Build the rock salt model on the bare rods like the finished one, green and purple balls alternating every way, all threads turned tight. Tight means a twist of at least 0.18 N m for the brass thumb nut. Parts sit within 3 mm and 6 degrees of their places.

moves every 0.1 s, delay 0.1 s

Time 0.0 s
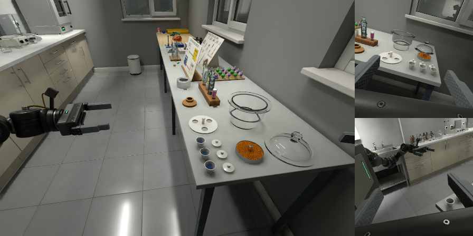C537 R574554291404507529528496596110e652596226 L445576356596507527528500404110e361599282 E510536

hold
R500499500 L500499500
R500495500e500495500 L500495500e500495500
R500490500e500490500 L500490500e500490500
R500485500e500484499 L500484500e500484500
R500481499e500481500 L500480500e500480500
R500476500e500477501 L500476500e500477500
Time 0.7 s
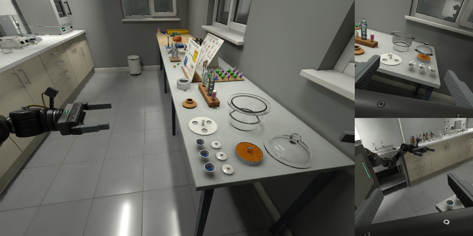C537 R574553291404507529528496596110e652596226 L445575356596507528528500404110e361599283 E510536

R500472500e501474502 L500473500e500475501
R500472500e501473501 L500472500e500475501
R500474500e501475500 L500474499e500475500
R500476500e500477500 L500476499e500476500
R500477500e500477500 L500477500e500477500
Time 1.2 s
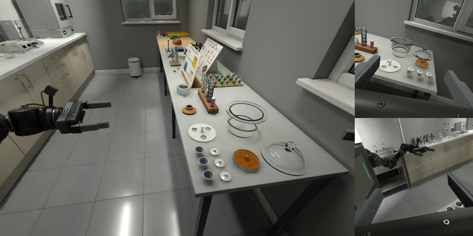C537 R574552291404507529528496596110e653595226 L446574356596507528528500404110e361598283 E510536

R500477500e500478500 L500478500e500477500
R500477500e500477500 L500477500e500477500
R500476500e500477500 L500476500e500477500
R500478499e500478499 L500477500e500477500
R500477500e500478500 L500477500e500477500
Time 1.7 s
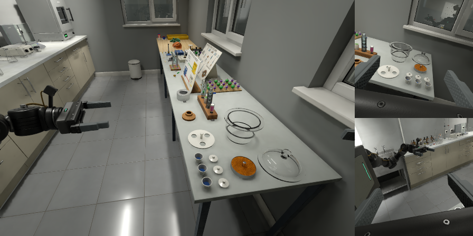C537 R574552291404507529528496596110e653594226 L446574356596507528528500404110e361597283 E510536

R500479500e500478500 L500479500e500478499
R500478500e500478500 L499478500e500478500
R500478500e500478500 L500478500e500478500
R500477500e500478500 L500477500e500478500
R500478500e500478500 L500478500e500478500
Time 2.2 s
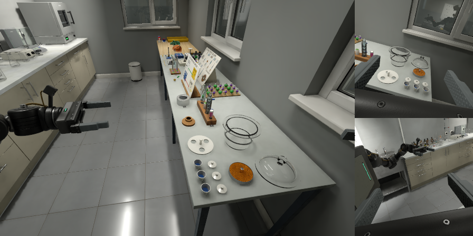C537 R574552291404507529528496596110e653594226 L445574356596507528528500404110e360597283 E510536

R500478500e500478500 L500478500e500478500
R500479500e500479499 L500479500e500479500
R500480499e500480499 L500480500e500480499
R500480499e500480500 L500480500e500480499
R500480500e500480500 L500480500e500480500
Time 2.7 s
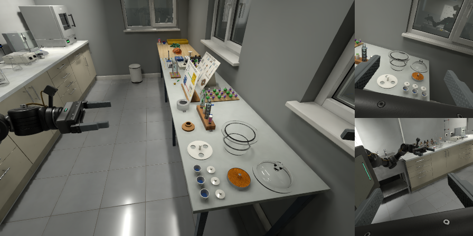C537 R574552291404507529528496596110e653594226 L445574356596507528528500404110e360597283 E510536

R500481500e499480500 L500481500e500480499
R500484500e498482498 L500484500e501481498
R500489500e498487498 L500489500e501486498
R500494500 L500494499
hold
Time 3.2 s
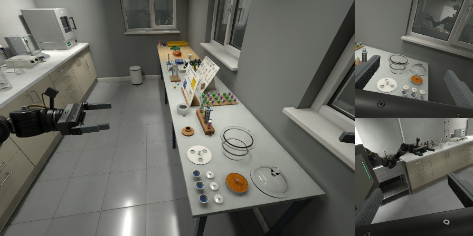C537 R574554291404507529528496596110e652596226 L445576357596507528528500404110e361599282 E510536

L500499500
hold
hold
hold
B500500501
B500500506
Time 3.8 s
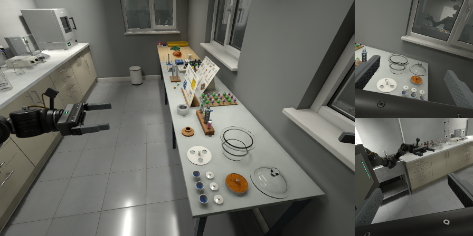C537 R574554291404507529528496596110e652596226 L445576356596507528528500404110e361599282 E510536

B500500514
B500500523
R498500500 B500500531
L498500500 B500500539
B500500547
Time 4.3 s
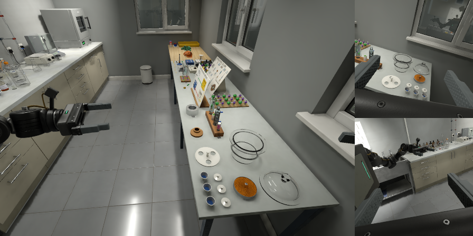C537 R574554291404507529528496596110e652596223 L445576356596507528528500404110e362599284 E510536

B500500554
B500500559
R499499500 L499500499 B500500565
B500500571
B500500576
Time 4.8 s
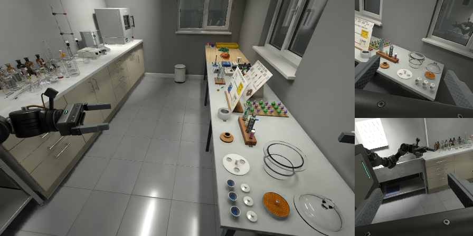C537 R574554291404507529528496596110e652596226 L445576356596507528528500404110e360599282 E510536

R499500500 L499499500 B500500577
B500500579
R500500500 B500500581
L500500499 B500500583
B500500583
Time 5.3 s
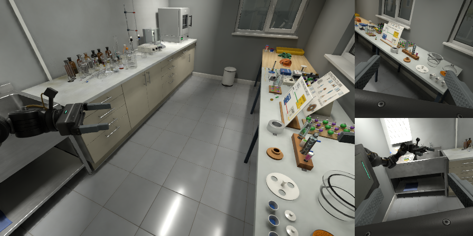C537 R574554291404507529528496596110e652596221 L445576356596507528528500404110e362599286 E510536

B500500581
B500500579
B500500575
B500500572
B500500566
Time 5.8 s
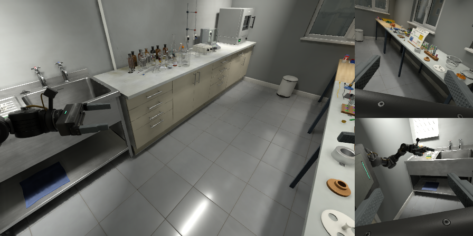C537 R574554291404507529528496596110e652596226 L445576356596507528528500404110e360599282 E510536

B500500561
B500500555
L501499500 B500500548
R501500499 B500500541
B500500533
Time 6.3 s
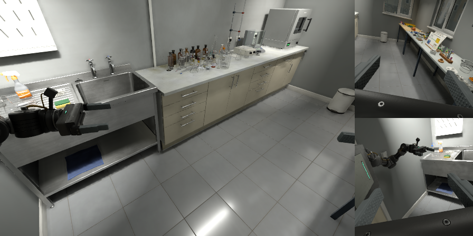C537 R574554291404507529528496596110e652596226 L445576356596507528528500404110e361599282 E510536

L501500500 B500500525
R501500500 B500500517
R502500499 L502500501
B501500501
B504500498
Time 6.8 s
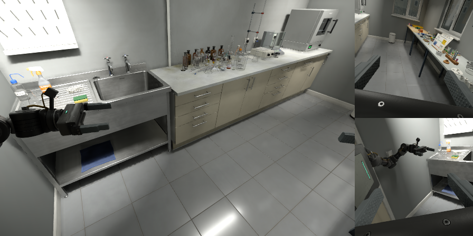C537 R574554291404507529528496596110e652596226 L445576357596507528528500404110e361599282 E510536

B508500496
B511500494
B515500492
B519500491
R500500501 B522500490
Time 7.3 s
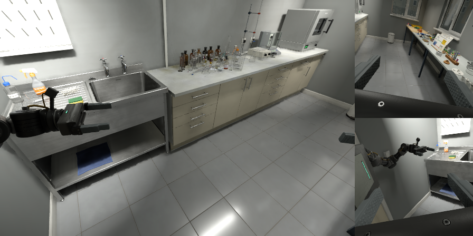C537 R574554291404507529528496596110e652596225 L445576357596507528528500404110e360599281 E510536

B525500488
B529500486
B532500485
B536499483
B539499481
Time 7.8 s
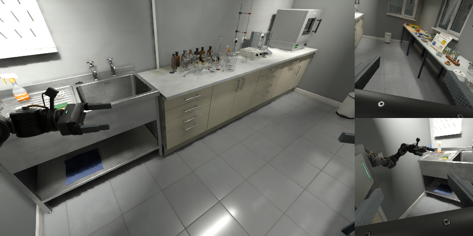C537 R574554291404507529528496596110e652596226 L445576357596507528528500404110e361599283 E510536

B542499481
B545499481
B548499479
B551499478
R501500500 B553499476
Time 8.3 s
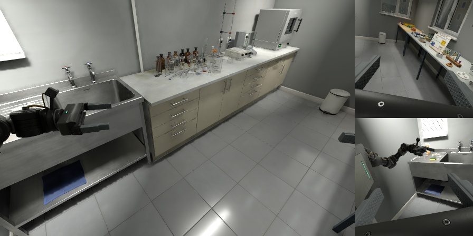C537 R574554291404507529528496596110e652596224 L445576357596507528528500404110e360599279 E510536

R501500500 B555499474
L502500500 B558499474
B560498473
B562498471
B565498471
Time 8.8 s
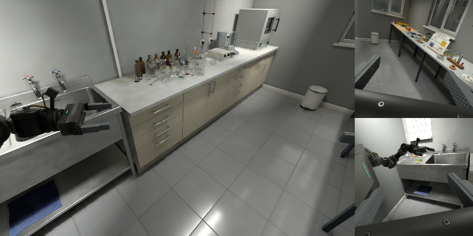C537 R574554291404507529528496596110e652596224 L446576356596507528528500404110e360599277 E510536

B568498471
B569498469
B569498469
B570498468
B573498467
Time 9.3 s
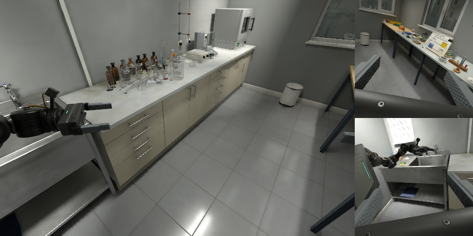C537 R574554291404507529528496596110e652596226 L446576356596507527528500404110e361599283 E510536

B573498467
B574497466
B575497466
B576497467
B576498468
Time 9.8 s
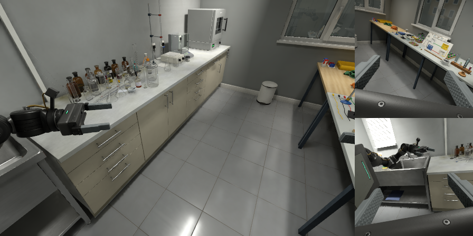C537 R574554291404507529528496596110e651596223 L446576356596507527528500404110e359599277 E510536

B576497467
B577497465
B577497465
B576497468
B576497467
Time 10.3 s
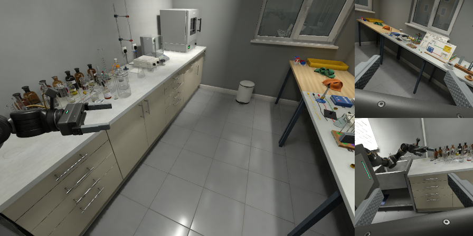C537 R574554291404507529528496596110e652596226 L446576356596507527528500404110e361599283 E510536

B574497467
B574498468
B572498469
B571498468
B570497467
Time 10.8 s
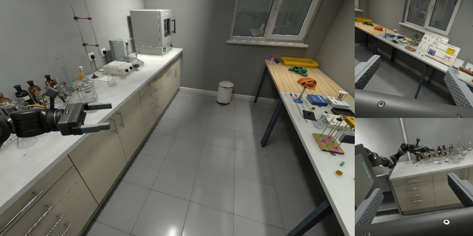C537 R574554291404507529528496596110e651596224 L446576356596507527528500404110e359599277 E510536

B570497468
B566498472
B565498474
B564498472
B561498473
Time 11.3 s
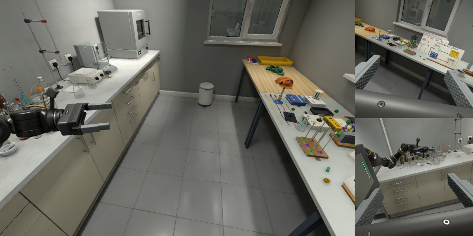C537 R574554291404507529528496596110e652596226 L446576356596507527528500404110e361599283 E510536

B558498475
B556498476
B554499478
B551499480
B549499480
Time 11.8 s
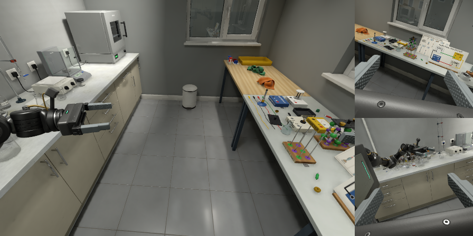C537 R574554291404507529528496596110e652596225 L446576356596507527528500404110e361599282 E510536

B546499480
L500499499 B543499483
L499499498 B540499483
B536499485
B533500487
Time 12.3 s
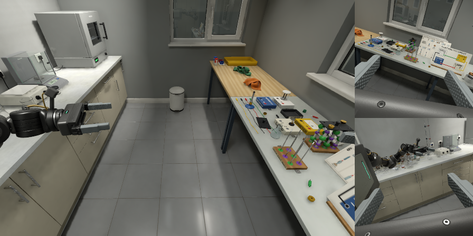C537 R574554291404507529528496596110e652596224 L445576356596507527528500404110e360599279 E510536

B530500489
B527500490
B523500490
B520500492
B516500493
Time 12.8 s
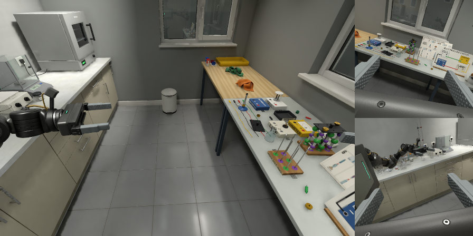C537 R574554291404507529528496596110e652596225 L445576356596507527528500404110e360599282 E510536

B513500494
B509500494
B505500496
hold
hold
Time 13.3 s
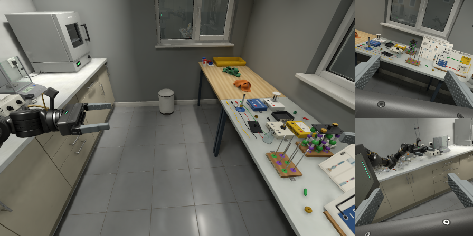C537 R574554291404507529528496596110e652596225 L445576356596507527528500404110e361599282 E510536

hold
hold
hold
R500500501
hold
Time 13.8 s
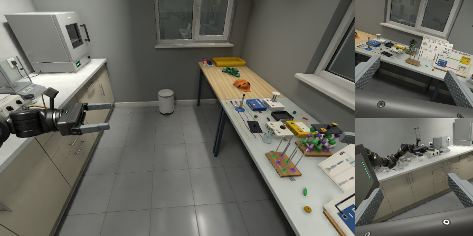C537 R574554291404507529528496596110e652596226 L445576356596507528528500404110e361599282 E510536

hold
E497500
E480503
E450508
E415514
E387518
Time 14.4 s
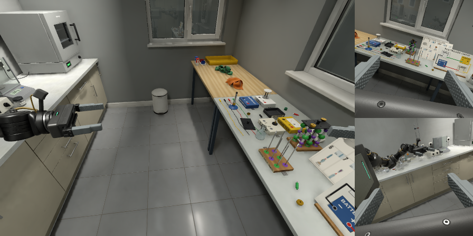C538 R566553299402507517517496598110e651596244 L431575349592507539539500408110e355599266 E504537

E373521
E375520
E392517
E425512
hold
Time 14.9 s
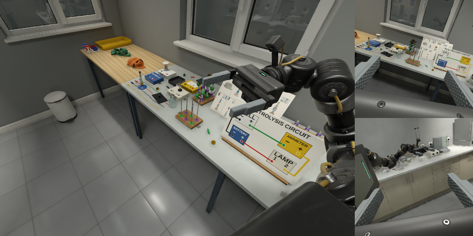C543 R516551325409507460460496592110e618594325 L376573292556507583583500444110e359597180 E470543

hold
hold
hold
hold
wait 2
B502500498
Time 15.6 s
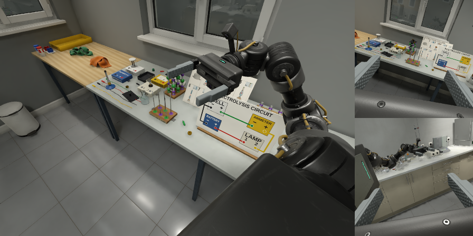C544 R502551326415507448447496585110e603593341 L368573274543507590590500457110e367596161 E462544

B510500493
B520500485
B530499477
R498502505 B540499469
L499502505 B548499465
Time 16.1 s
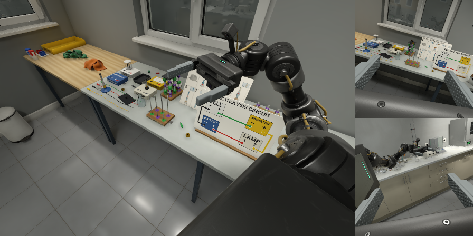C544 R502550326415507448447496585110e603593343 L368573274543507590590500457110e365596166 E462544

B556498459
B561497452
B565497450
B568497449
L500500503 B567497449
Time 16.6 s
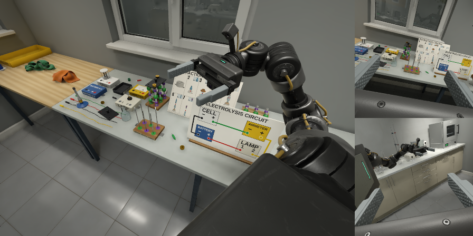C544 R503551326415507448447496585110e603593342 L368573274543507590590500457110e364596167 E462544

B566497448
B563497451
B558497455
B552498460
B546498466
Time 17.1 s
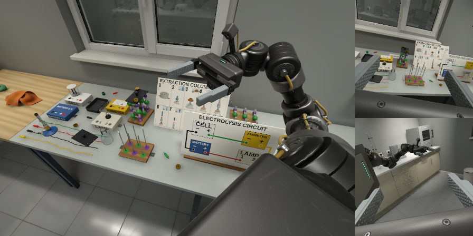C544 R503551326415507448447496585110e604593341 L368573274543507590590500457110e365596165 E462544

L501499497 B537499472
B526499480
B516499488
R502498496 L502498495
hold
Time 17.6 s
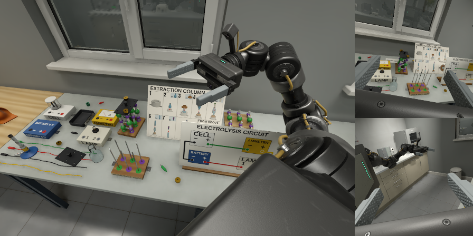C545 R503551326415507448447496585110e604593340 L368573274543507590590500457110e367596160 E462544

hold
R500500499
hold
hold
hold
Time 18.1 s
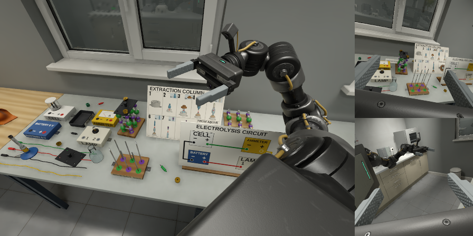C544 R502551326415507448447496585110e603593341 L368573273543507590590500457110e367596161 E462544

hold
hold
hold
hold
R507508508500503499460
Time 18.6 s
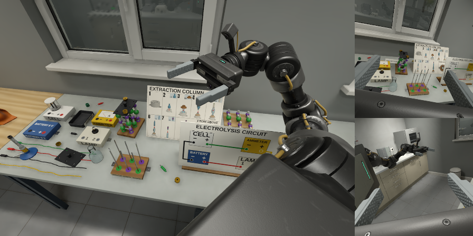C544 R502551326415507448447496585110e603593341 L368573274543507590590500457110e367596161 E462544

R514517516500507497460
R522529526499512493460
R527538534498516491460
R530544540496519489460
R531546542495522488500
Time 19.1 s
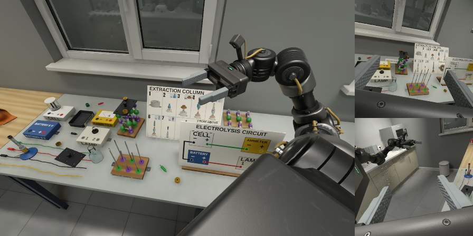C544 R510561336409513461460501592072e611596332 L368573274543507590590500457110e367596161 E462544

R532547541493524488500e521507466
R533547540492525489500e523504464
R536546540491527489500e524498463
R538544540490528489500e519499467
R540543540488529488500e518493471
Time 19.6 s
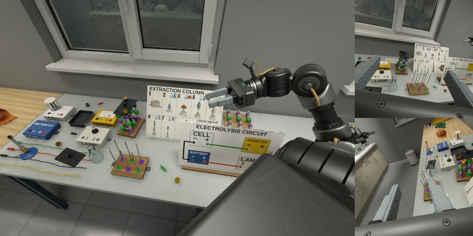C544 R529587358405530501507519598046e623600311 L368573274543507590590500457110e367596161 E462544

R542542540488529487500e516490477
R545540541488529486500e513488486
R546538541489528485500e506492496
R547536541490528484500e503492503
R548535541490528483500
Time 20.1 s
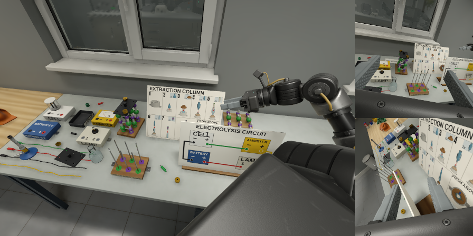C544 R548605376420551532552529580046e628596305 L368573274543507590590500457110e367596161 E462544

R548534541490529484500
R547532541491529486500
R548534542490529488500
R547535542490529490500
R545537542491528491500
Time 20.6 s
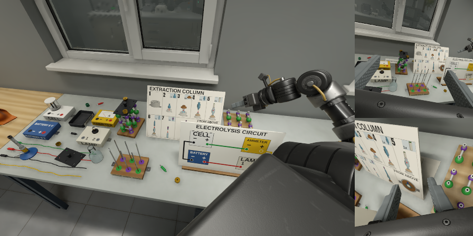C544 R575624399461576551590522536046e629587313 L368573274543507590590500457110e367596161 E462544

R544539540492527492500
R544541538493526492500
R543540535495524492500
R541538532498521492500
R539536529500518492500
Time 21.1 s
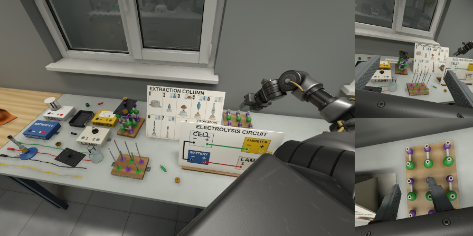C544 R596644417494586551599511492046e624579326 L368573274543507590590500457110e367596161 E462544

R538535527500516492500e479510523
R537533527500516493500
R528531522500513495500
R515526514500508497500
R506516506
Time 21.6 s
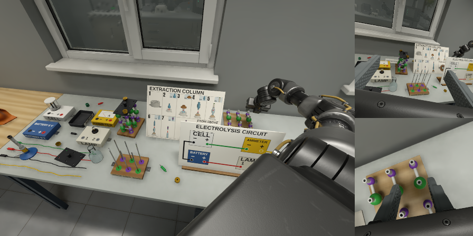C544 R613659428515586549595501469046e614585335 L368573274543507590590500457110e367596161 E462544

R501506502
hold
hold
hold
R500510501
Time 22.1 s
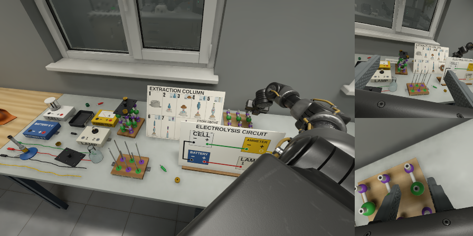C544 R614664430517586549594500466046e611589336 L368573274543507590590500457110e367596161 E462544

R500521501
R499528500
R500528500
R500526500
R500520501
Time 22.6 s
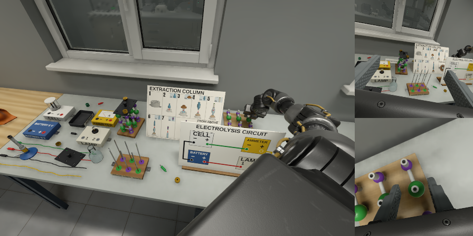C544 R614674430517586548594500466046e607594337 L368573274543507590590500457110e367596161 E462544

R499511500
hold
hold
R500500500500500500479
hold
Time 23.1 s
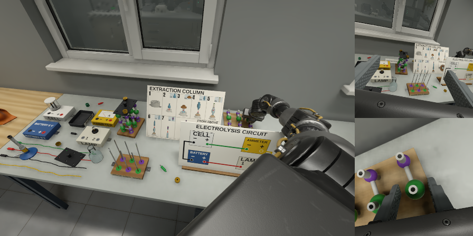C544 R614679430517586549594500466046e604597337 L368573274543507590590500457110e367596161 E462544

hold
R500500500
hold
hold
R500492500500500500494
R500481500
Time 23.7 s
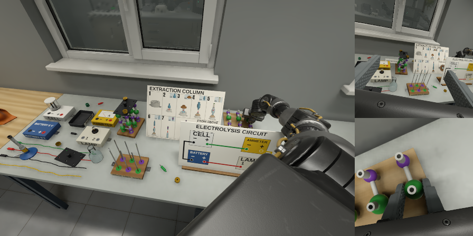C544 R614679430517586548594500466030e604597337 L368573274543507590590500457110e367596161 E462544

R501466500
R500455500500499499500
R496445498498491495500e519468499
R490440497496482490500
R483437495495475487500
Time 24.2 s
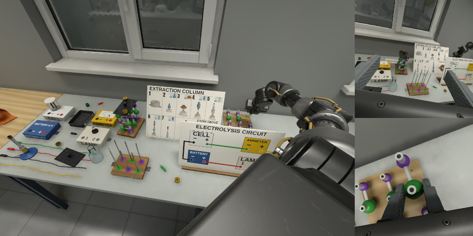C544 R613659430517585549596495474030e612587336 L368573274543507590590500457110e367596161 E462544

R476438493494472487500
R472439491495472490500
R471442491496475494500
R474454492498480498500e502425503
R480467493499485501500e499429500
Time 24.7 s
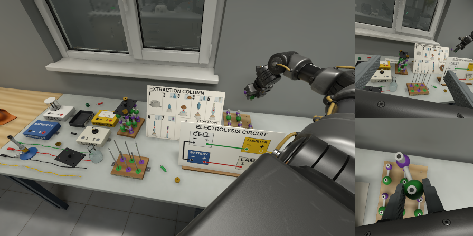C544 R599627426510586550595478520030e618555338 L368573274543507590590500457110e367596161 E462544

R485476492499488502500
R486477494500489503500
R483476493500488504500
R472468489502482507500
R459461483505477510500
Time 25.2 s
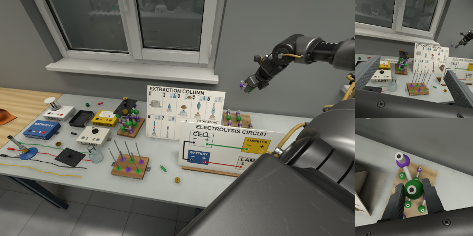C544 R590614422493586550589483542030e619535333 L368573273543507590590500457110e367596161 E462544

R449461477507473510500
R445470473509472511500
R441481472511473515500
R440491473511476521500
R439498473510478526500
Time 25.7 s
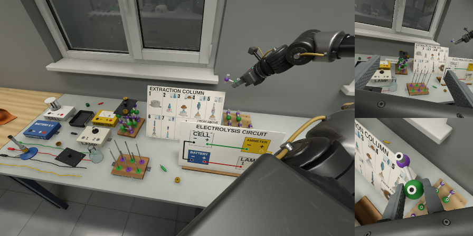C544 R562601410451571551565491575030e626529323 L368573274543507590590500457110e367596161 E462544

R439502473508479528500
R437503472506477525500
R436504473503475519500
R435507476500473511500
R434509478497471505500
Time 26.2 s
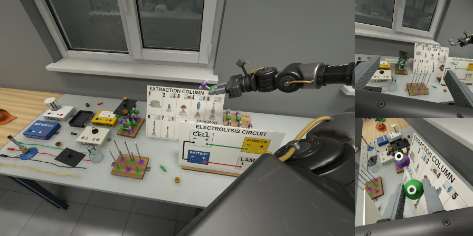C544 R534603397415544531535503594030e626540326 L368573274543507590590500457110e367596161 E462544

R435511481495469501500
R437512484494468499500
R435512485494466499500e429557555
R435512485494466499500e411534557
R439511485496468498500
